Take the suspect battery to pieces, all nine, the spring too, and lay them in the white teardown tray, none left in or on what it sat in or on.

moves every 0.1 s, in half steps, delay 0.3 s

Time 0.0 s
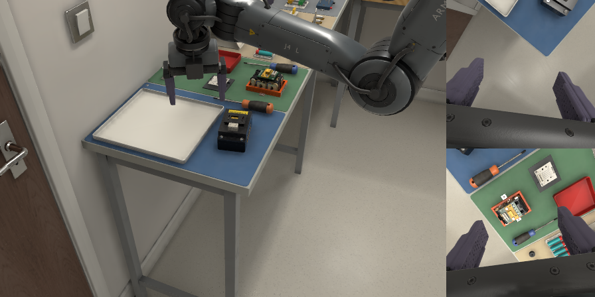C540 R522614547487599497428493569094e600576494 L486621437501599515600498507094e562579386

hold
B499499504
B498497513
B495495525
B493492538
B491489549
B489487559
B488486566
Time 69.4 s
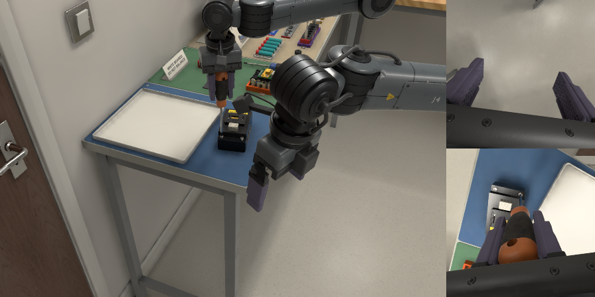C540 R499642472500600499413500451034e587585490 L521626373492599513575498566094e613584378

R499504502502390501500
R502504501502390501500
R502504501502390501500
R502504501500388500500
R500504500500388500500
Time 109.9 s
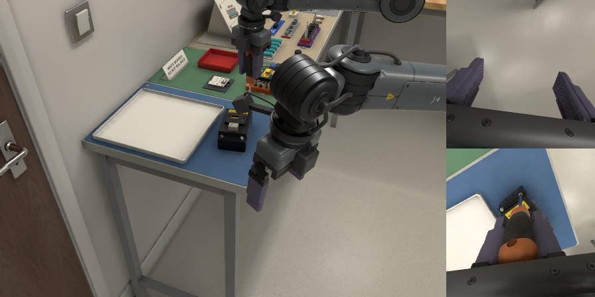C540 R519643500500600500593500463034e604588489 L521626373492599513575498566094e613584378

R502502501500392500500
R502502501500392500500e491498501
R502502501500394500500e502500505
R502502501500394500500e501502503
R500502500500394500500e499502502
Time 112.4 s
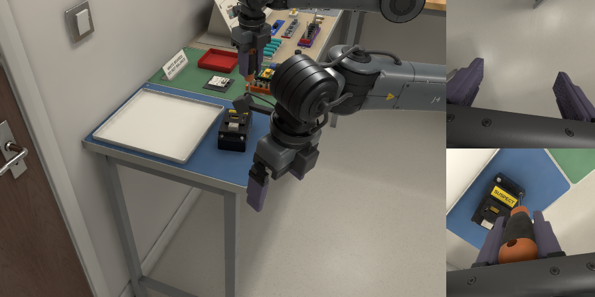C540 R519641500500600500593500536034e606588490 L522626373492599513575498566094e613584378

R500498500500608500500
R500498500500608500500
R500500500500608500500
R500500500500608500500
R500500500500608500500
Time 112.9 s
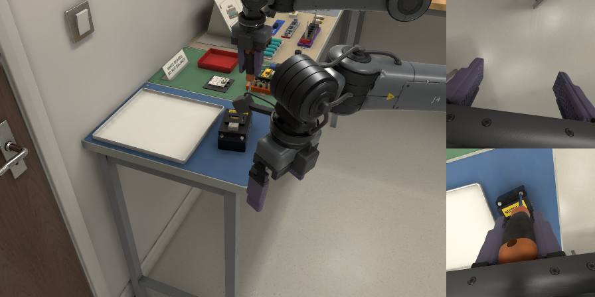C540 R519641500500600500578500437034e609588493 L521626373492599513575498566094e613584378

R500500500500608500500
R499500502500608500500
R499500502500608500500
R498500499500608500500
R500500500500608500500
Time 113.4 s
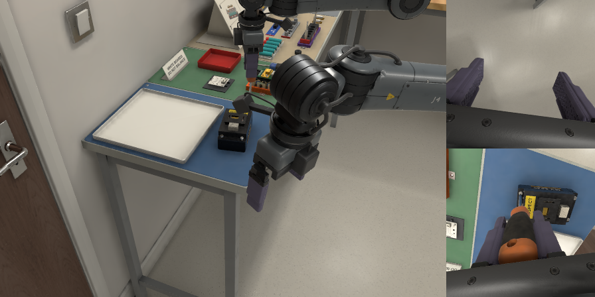C540 R519641500500600500485500401034e609588497 L522626373492599513575498566094e613584378

R500498500500608500500e481498518
R500498500500608500500
R498500499500608500500
R500502500500610500500
R500500500500610500500
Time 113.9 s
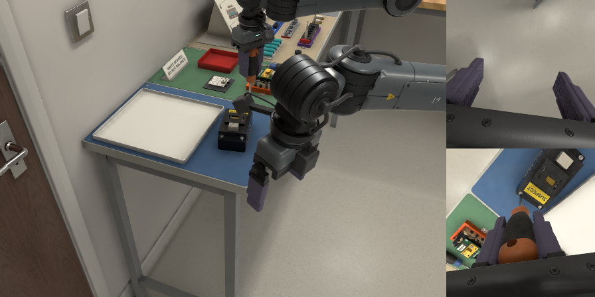C540 R519641500500600500404500474034e605587501 L521626373492599513575498566094e613583378

R500498500500608500500
R500498500500608500500
R500500500500608500500e491500507
R499500502500608500500e500502500
R502502501500600500500e501502498
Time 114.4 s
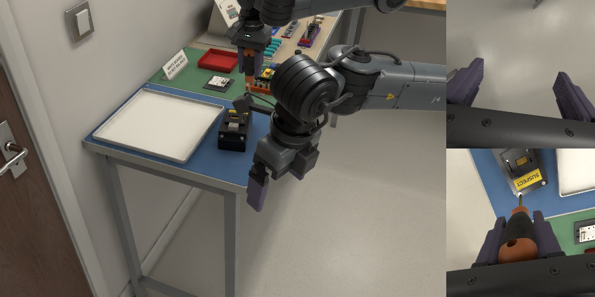C540 R519641500500600500422500563034e600586505 L522626373492599513575498566094e613583378

R500504500500562500500
R501508498
R500508500500496500500
R500506500500478500500
R500502500500440500500
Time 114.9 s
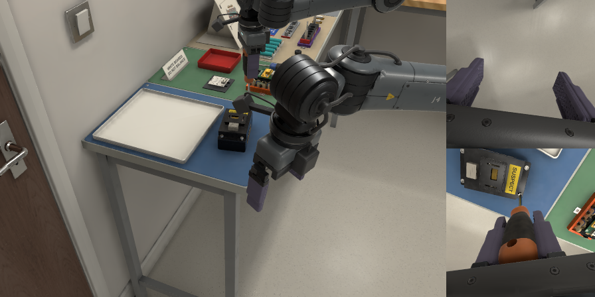C540 R519643500500600500479500598034e599587504 L521626373492599513575498566094e613584378

R502502501500406500500
R502502501502394501500
R502502501502390501500
R502502501500390500500
R499502502501390498500
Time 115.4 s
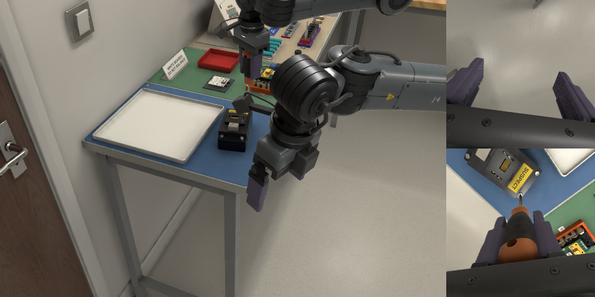C540 R519643500500600500420500560034e603587502 L521626373492599513575498566094e613584378

R500502500503390499500
R502502501502390501500
R501502503502390501500
R499502502500390500500
R499502502500390500500
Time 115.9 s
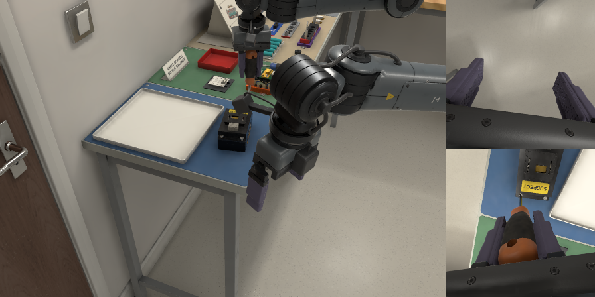C540 R519643500500600500405500470034e608588498 L521626373492599513575498566094e613584378

R500502500502390501500
R500502500502390501500
R499502502500390500500
R499502502499390502500
R500502500501390503500
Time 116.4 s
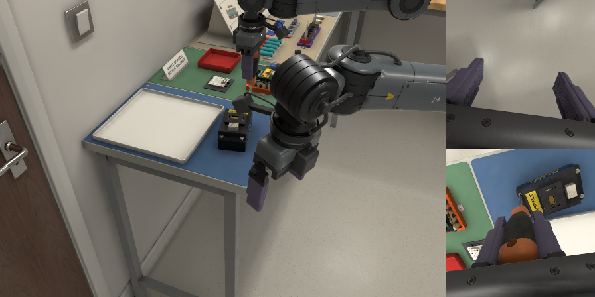C540 R519643500500600500489500401034e609588495 L521626373492599513575498566094e613584378

R500502500502390501500
R500502500500390500500
R500502500500390500500
R500502500500390500500
R500502500500392500500
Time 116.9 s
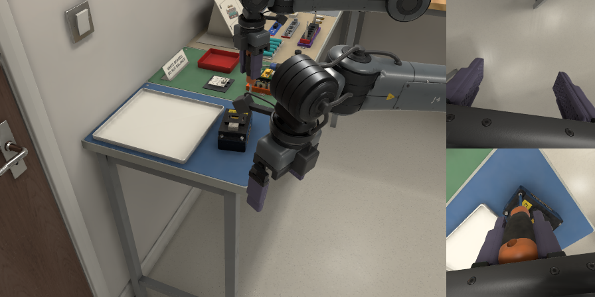C540 R519643500500600500574500433034e608588492 L521626373492599513575498566094e613584378

R500502500500390500500
R500502500500390500500
R500502500500390500500
R500502500500390500500
R500502500500390500500
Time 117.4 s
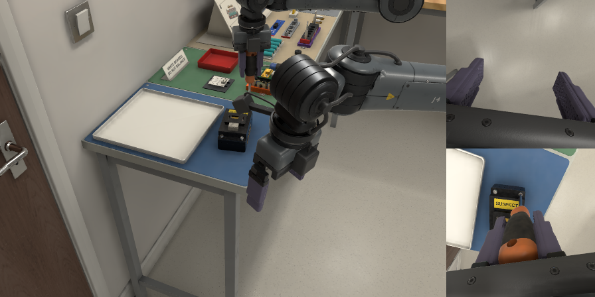C540 R519643500500600500592500540034e603587489 L521626373492599513575498566094e613584378

R500502500500392500500e488498497
R502502501500392500500e501500503
R502502501500390500500e500500504
R502502501500398500500
R500502500501438498500e496500500
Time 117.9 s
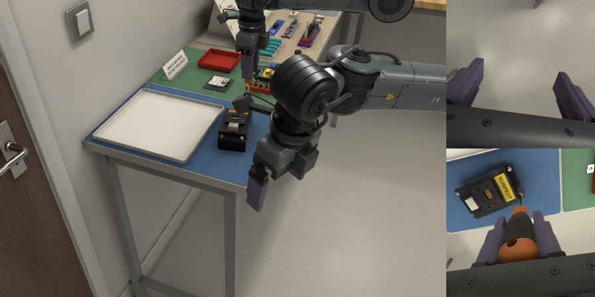C540 R519643500500600500522500598034e599587487 L521626373492599513575498566094e613584378

R500502500501478498500
hold
hold
R502494501500510500500
R500488500500524500500
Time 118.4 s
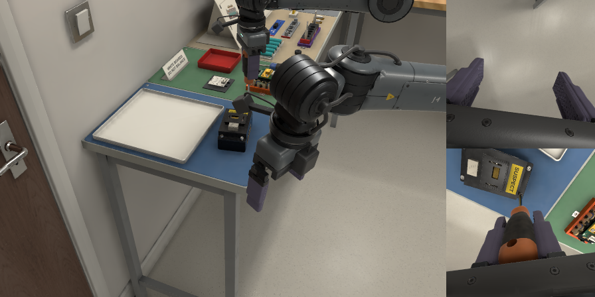C540 R519643500500600500473500596034e598587487 L521626373492599513575498566094e613584378

R499490502500558500500
R497496501500592500500
R500500500500606500500
R500500500501608503500
R500498500502608501500
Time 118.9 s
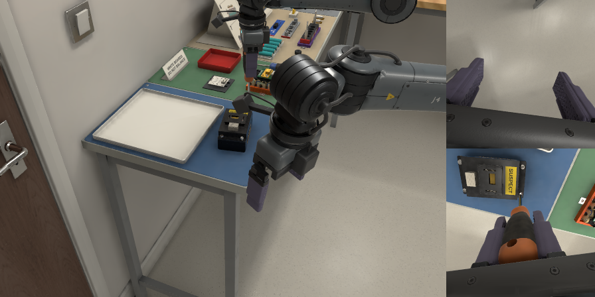C540 R519641500500600500515500599034e600587486 L521626373492599513575498566094e613584378

R500500500500608500500
R498500499499608502500
R502500501500608500500
R502500501500608500500
R500500500500608500500
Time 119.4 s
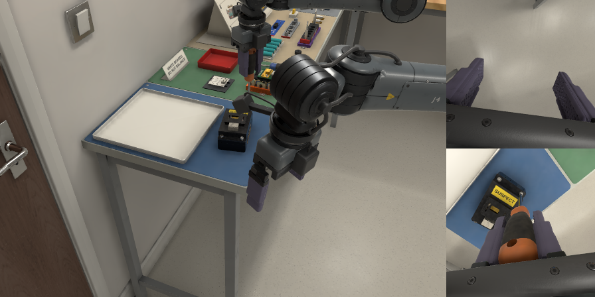C540 R519641500500600500593500536034e606588490 L521626373492599513575498566094e613584378

R500498500500608500500
R500500500500608500500
R500500500500608500500
R499500502500608500500
R498498499500610500500
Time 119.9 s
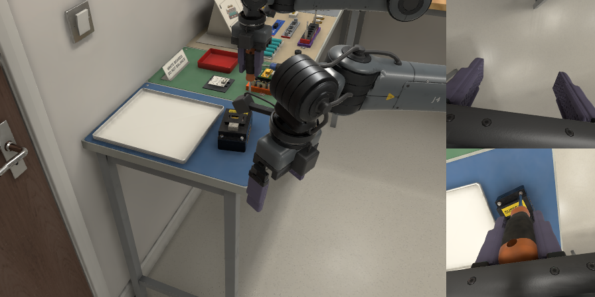C540 R519641500500600500578500437034e609588494 L521626373492599513575498566094e613584378

R500500500500610500500
R500500500500608500500
R500500500500608500500
R500500500500608500500
R500500500500608500500
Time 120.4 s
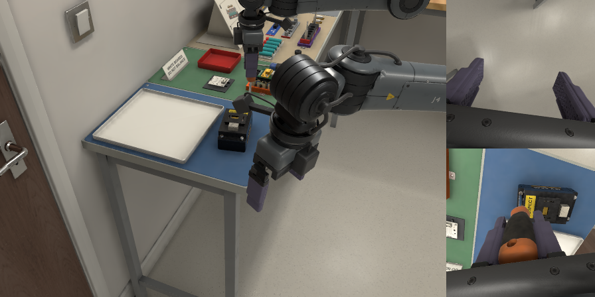C540 R519641500500600500474500403034e609588497 L522626373492599513575498566094e613584378

R500500500500608500500
R498498499500608500500
R498498499500608500500
R500500500500608500500
R500500500500608500500
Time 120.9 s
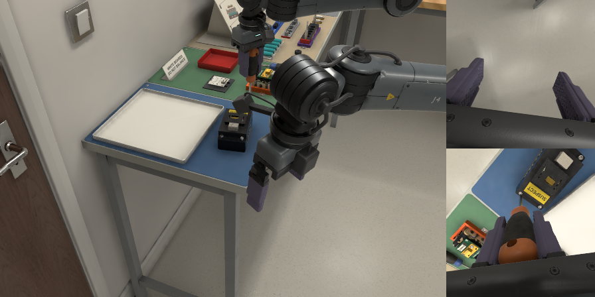C540 R519641500500600500407500464034e606588501 L522626373492599513575498566094e613584378

R500500500500608500500
R499500502500608500500
R500500500500608500500e486498507
R500498500500608500500e497500503
R500500500500600500500e503502499
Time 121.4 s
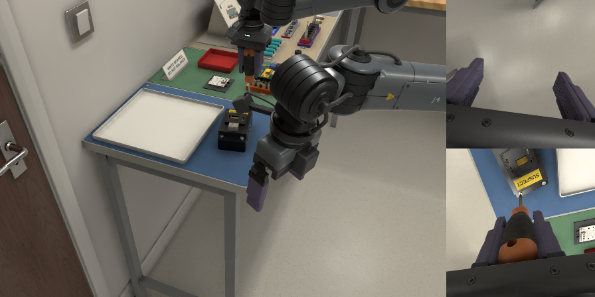C540 R519641500500600500429500571034e600587505 L522626373492599513575498566094e613584378

R500506500500562500500
R500510500
R500508500500496500500
R502504501500478500500
R502502501500440500500
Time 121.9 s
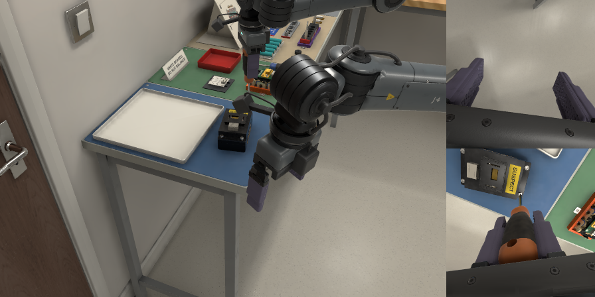C540 R519643500500600500480500598034e600587504 L522626373492599513575498566094e613584378

R502502501502406501500
R502502501503394499500
R502502501501392498500
R501502503500390500500
R502502501500390500500
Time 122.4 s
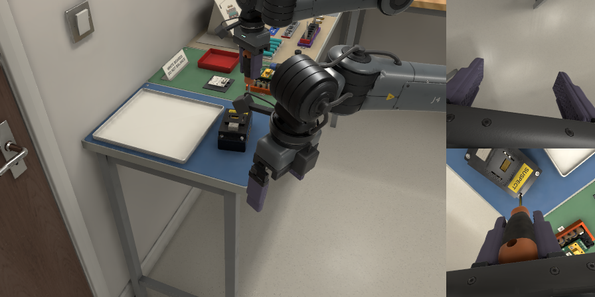C540 R519643500500600500426500568034e604587502 L521626373492599513575498566094e613584378

R502502501502390501500
R500502500502390501500
R499502502503392499500
R499502502502390501500
R501502503500390500500
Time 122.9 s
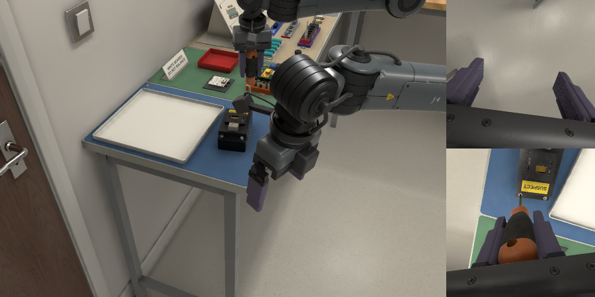C540 R519643500500600500408500460034e609588498 L522626373492599513575498566094e613584378

R499502502502392501500
R500502500502392501500
R499502502500390500500
R499502502500390500500
R500502500502392501500
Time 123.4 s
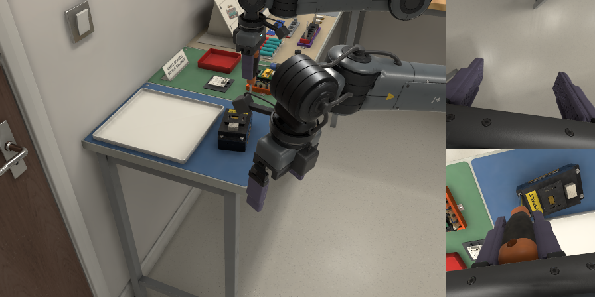C540 R519643500500600500478500402034e610588495 L521626373492599513575498566094e613584378

R500502500502390501500
R500502500500390500500
R500502500500392500500
R500502500500392500500
R500502500500390500500
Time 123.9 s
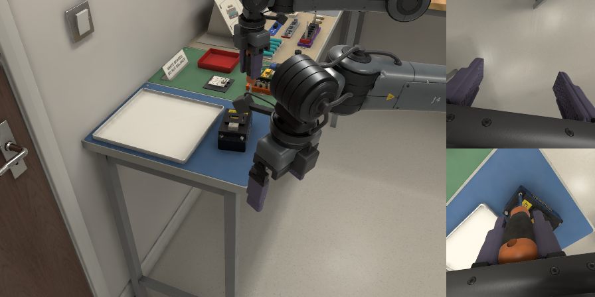C540 R519643500500600500574500433034e608588492 L521626373492599513575498566094e613584378

R500502500500390500500
R500502500500392500500
R500502500500392500500
R500502500500390500500
R500502500500390500500
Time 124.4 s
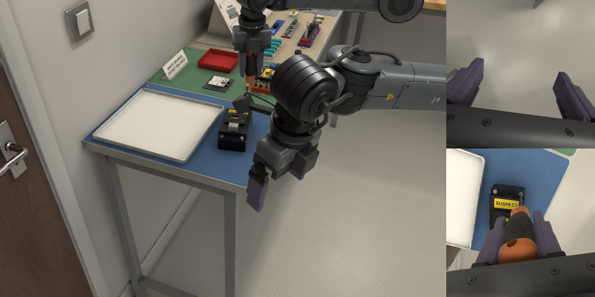C540 R519643500500600500595500530034e603587489 L521626373492599513575498566094e613584378

R500502500500392500500e488498497
R502502501500392500500e501500503
R502502501500390500500e502500505
R500502500501398498500
R500502500501438498500e494500500
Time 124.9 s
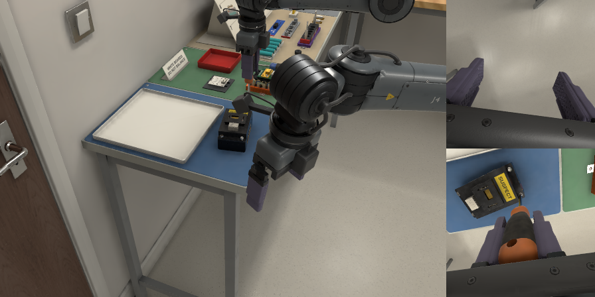C540 R519643500500600500522500598034e599587487 L521626373492599513575498566094e613584378

R502502501501480498500
R502502501500496500500
hold
hold
R500494500500510500500
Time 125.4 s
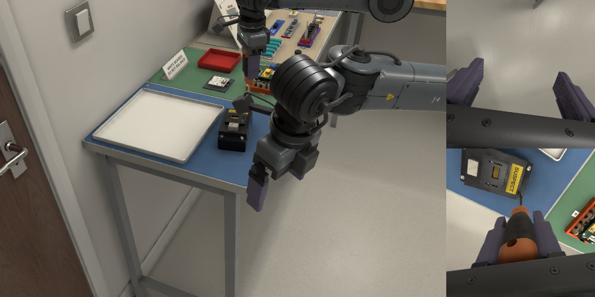C540 R519643500500600500472500596034e598587487 L521626373492599513575498566094e613584378

R500488500500526500500
R500490500500560500500
R497496501500592500500
R499500502500606500500
R500498500501608503500
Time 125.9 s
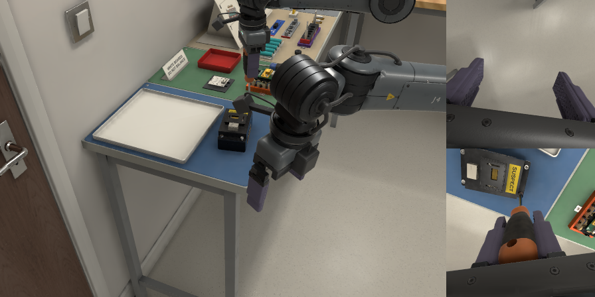C540 R519641500500600500506500600034e599587485 L521626373492599513575498566094e613584378

R500500500502608501500
R502500501500608500500
R500498500499608502500
R500500500500608500500
R500500500500608500500
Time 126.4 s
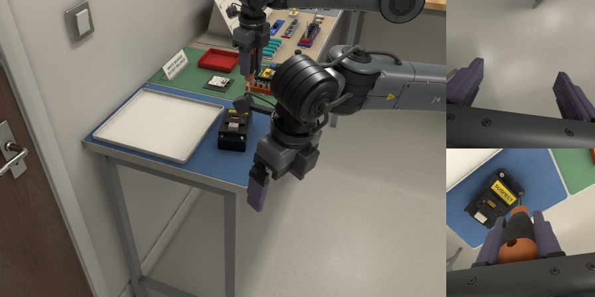C540 R519641500500600500589500545034e605588489 L521626373492599513575498566094e613584378

R500500500500608500500
R500500500500608500500
R500500500500608500500
R500500500500608500500
R500500500500608500500
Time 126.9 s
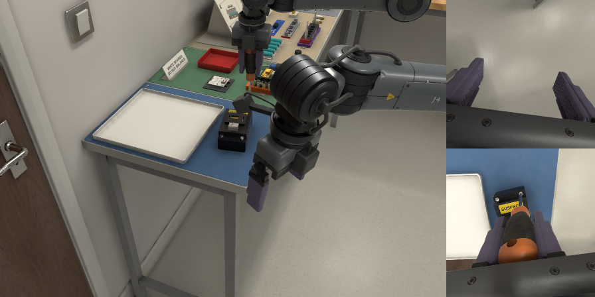C540 R519641500500600500589500455034e609588493 L522626373492599513575498566094e613584378

R498498499500608500500
R500498500500608500500
R500500500500608500500
R500500500500608500500
R500500500500608500500
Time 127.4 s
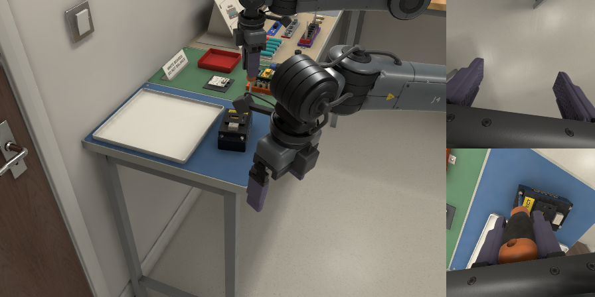C540 R519641500500600500495500400034e609588497 L521626373492599513575498566094e613584378

R499500502500608500500
R500500500500608500500
R500500500500608500500
R500500500500608500500
R498500499500608500500
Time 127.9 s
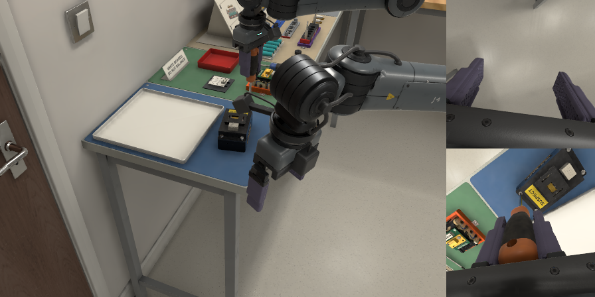C540 R519641500500600500411500454034e607588500 L521626373492599513575498566094e613584378

R500500500500608500500
R500498500500608500500
R499498502500608500500
R500500500500608500500e485498511
R500500500500610500500e494500504
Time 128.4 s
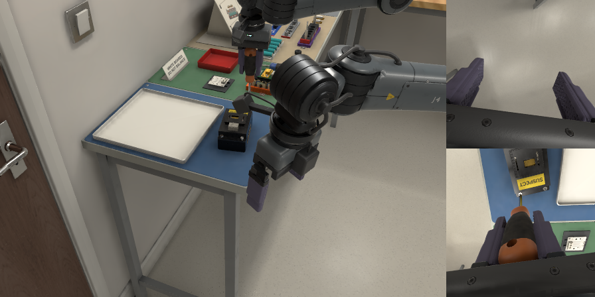C540 R519641500500600500411500545034e602587504 L522626373492599513575498566094e613584378

R500502500500602500500e498500499
R500504500500562500500
R500508500
R500508500500494500500
R500506500501476498500
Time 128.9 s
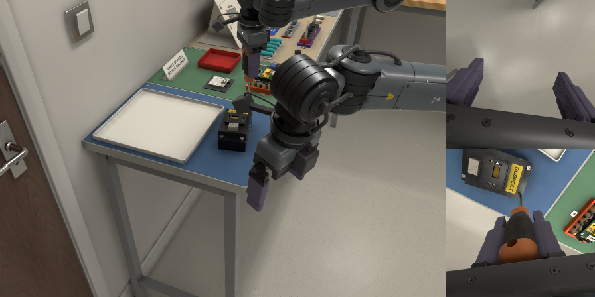C540 R519642500500600500479500598034e600587505 L521626373492599513575498566094e613584378

R502502501501442498500
R504502502500408500500
R502502501500392500500
R502502501501390498500
R502502501501390498500
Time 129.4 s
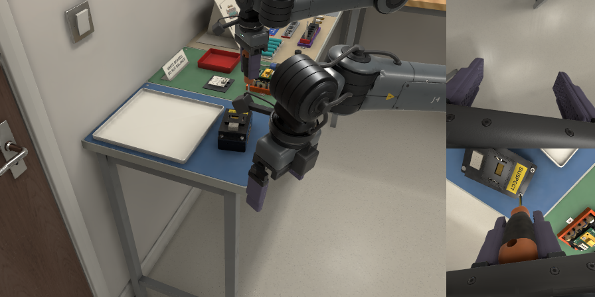C540 R519643500500600500442500581034e602587503 L521626373492599513575498566094e613584378

R502502501502392501500
R502502501502392501500
R499502502501390498500
R499502502501390498500
R502502501502392501500
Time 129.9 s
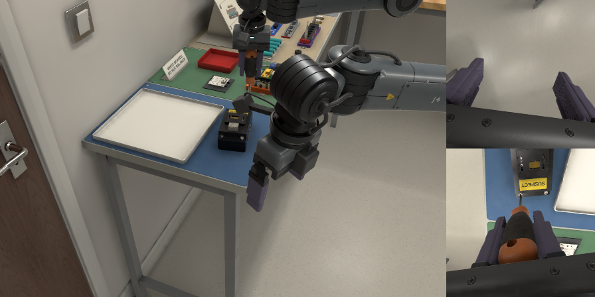C540 R519642500499600500400499490034e608588499 L521626373492599513575498566094e613584378

R502502501502392501500
R499502502500390500500
R499502502500390500500
R500502500502392501500
R500502500502392501500
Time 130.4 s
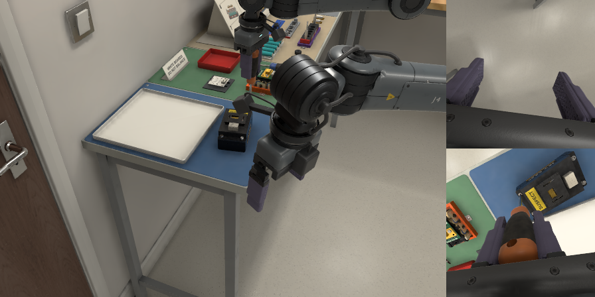C540 R519642500500600500459500409034e610588496 L521626373492599513575498566094e613584378

R500502500500390500500
R500502500500390500500
R500502500500390500500
R500502500500392500500
R500502500500392500500
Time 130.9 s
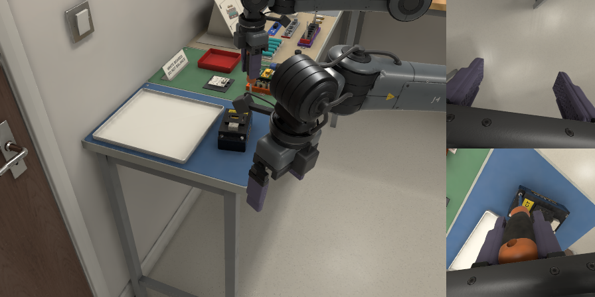C540 R519642500500600500558500419034e609588492 L521626373492599513575498566094e613584378

R500502500500392500500
R500502500500390500500
R500502500500390500500
R501502498500392500500
R501502498501392498500
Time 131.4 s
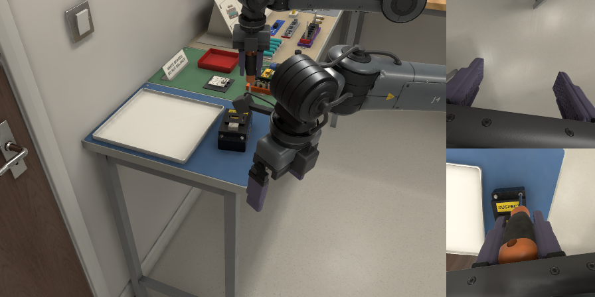C540 R519642500500600500599500510034e605588489 L521626373492599513575498566094e613584378

R500502500501392498500
R500502500499392497500e483498493
R502502501500392500500e496500500
R502502501500392500500e499500502
R500502500501398498500
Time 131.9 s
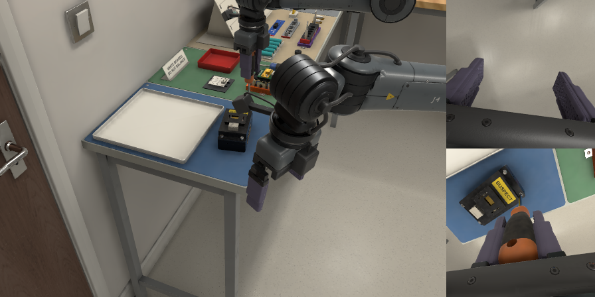C540 R519642500500600500541500591034e599587487 L521626373492599513575498566094e613584378

R500502500501438498500
R502502501500480500500
R502502501
hold
hold
